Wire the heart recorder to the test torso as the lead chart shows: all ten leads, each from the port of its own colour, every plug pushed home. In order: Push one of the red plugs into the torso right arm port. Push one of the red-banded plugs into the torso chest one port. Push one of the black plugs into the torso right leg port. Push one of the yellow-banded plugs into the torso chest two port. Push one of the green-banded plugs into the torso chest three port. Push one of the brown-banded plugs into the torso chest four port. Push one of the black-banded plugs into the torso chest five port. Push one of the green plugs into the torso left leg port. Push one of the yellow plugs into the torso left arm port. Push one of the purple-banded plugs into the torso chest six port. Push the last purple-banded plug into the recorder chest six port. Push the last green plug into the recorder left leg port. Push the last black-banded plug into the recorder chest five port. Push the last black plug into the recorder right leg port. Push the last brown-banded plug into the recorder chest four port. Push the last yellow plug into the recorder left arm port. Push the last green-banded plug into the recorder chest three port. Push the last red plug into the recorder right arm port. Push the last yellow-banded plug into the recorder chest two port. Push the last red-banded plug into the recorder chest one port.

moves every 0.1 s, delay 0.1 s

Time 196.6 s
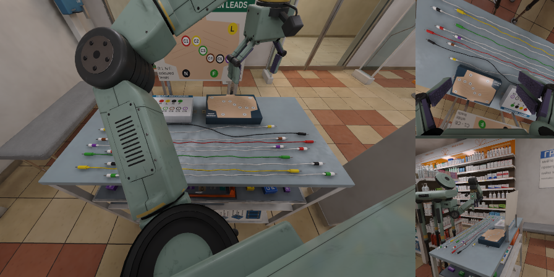C550 R533547348500600500407500464120e460528316

B506513494
B505509496
B503506498
hold
hold
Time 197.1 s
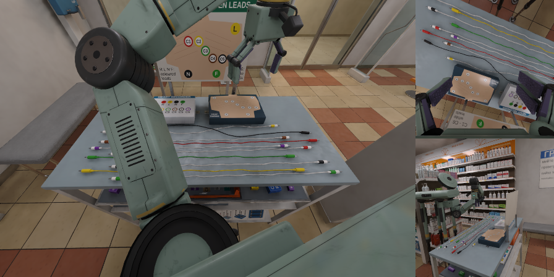C550 R533547348500600500407500464120e460528316

hold
hold
hold
hold
R501501499500500499500
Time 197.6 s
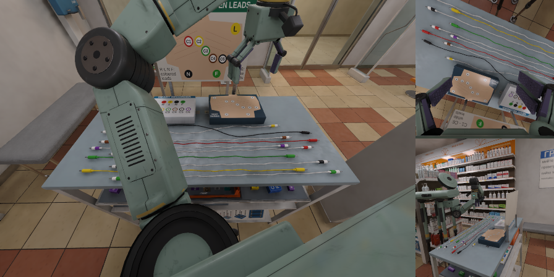C550 R533547348500600500407500464120e460528316

R504502498498501498500
R507504495497502496500e498501500
R511505492496502494500e496501499
R514506490494503491500e495503500
R517507488492503489500e494505500
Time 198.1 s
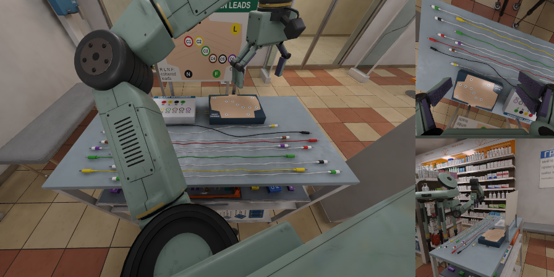C550 R537549346508600495406506466120e459529316

R520507484491503487500e493506500
R523505481490503485500e492508501
R525502477487503483500e491509501
R527498475485502481500e490509500
R529493474484501480500e489510500
